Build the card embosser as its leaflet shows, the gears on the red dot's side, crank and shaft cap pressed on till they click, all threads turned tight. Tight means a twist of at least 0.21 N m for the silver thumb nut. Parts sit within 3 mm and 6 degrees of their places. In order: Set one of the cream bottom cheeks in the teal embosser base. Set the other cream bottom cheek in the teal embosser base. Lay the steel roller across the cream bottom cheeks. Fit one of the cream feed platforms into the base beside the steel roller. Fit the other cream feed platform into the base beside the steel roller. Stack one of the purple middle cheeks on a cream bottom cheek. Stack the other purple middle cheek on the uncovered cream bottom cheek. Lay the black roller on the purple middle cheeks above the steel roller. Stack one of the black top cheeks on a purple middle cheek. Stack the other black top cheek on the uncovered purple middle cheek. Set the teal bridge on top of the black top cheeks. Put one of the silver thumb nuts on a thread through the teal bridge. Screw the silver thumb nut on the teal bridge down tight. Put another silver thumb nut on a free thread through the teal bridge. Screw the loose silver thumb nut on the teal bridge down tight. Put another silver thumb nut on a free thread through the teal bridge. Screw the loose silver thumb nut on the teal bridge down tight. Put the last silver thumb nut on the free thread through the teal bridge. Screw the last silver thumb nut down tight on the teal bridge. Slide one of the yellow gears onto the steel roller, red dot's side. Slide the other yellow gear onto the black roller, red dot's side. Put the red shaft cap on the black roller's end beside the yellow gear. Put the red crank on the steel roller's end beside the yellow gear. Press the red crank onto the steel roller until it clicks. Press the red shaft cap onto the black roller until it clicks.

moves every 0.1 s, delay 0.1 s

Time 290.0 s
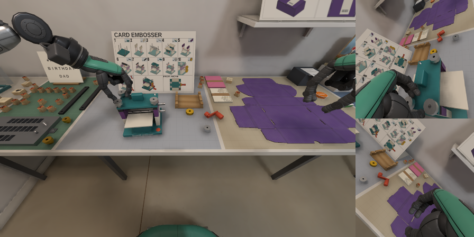C546 R583541305500600500482500598024t515527625i523566626m506567626r490541566l479539559e625527214 L449557338500600500422500437027t515475625i523434625m507431626r490460566l479461559e379523259 E500532

L499500513m500499500
L492500509
L489499509m500497501
L491500511
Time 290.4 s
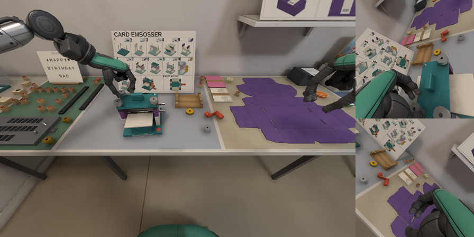C546 R583540305500600500482500598024t515527625i523566626m506567626r490541566l479539559e625527214 L450557343500600499422500437029t518476625i524432626m506433625r490460566l479461559e382522263 E500532

L492500513t495497499
L489500510t495495499
L486499503
L496499492t500498499
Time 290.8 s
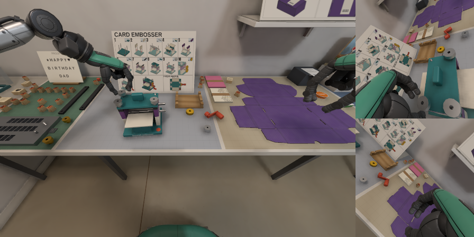C546 R583540305500600500482500598024t515527625i523566626m506567626r490541566l479539559e625527214 L446557347500600500422500437029t514476625i524432626m506432625r490460566l479461559e383522264 E500532

L508499484t502500500
L510500487t502501500
L505500494
L501500499
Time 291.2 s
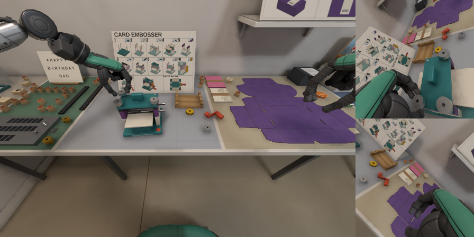C546 R583540305500600500482500598024t515527625i523566626m506567626r490541566l479539559e625527214 L447557343500600500422500437028t515474624i524432626m506432625r490460566l479461559e381523261 E500532

hold
Lt500498500i500504500m500503500
L500500500t500496500i500506500m500505500
L500501500t500496500i500507500m500505500
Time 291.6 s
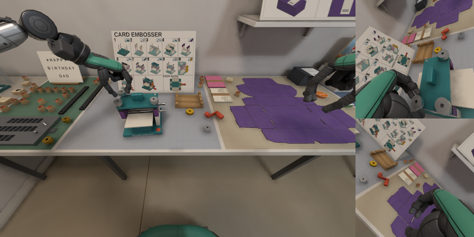C546 R583540305500600500482500598024t515527625i523566626m506567626r490541566l479539559e625527214 L447557343500600500422500437027t515474624i524432626m506432625r490460566l479461559e381523261 E500532

Lt500496500i500501499m500500499
Lt501495499i499505499m500503499
Lt502483495i498510497m500509497r500500498l500500498
Lt503473489i498517494m500515494r500500497
Lt503470487i497518493m499516493l500500497
L500500500500502500500i497518493m499516493r500500497
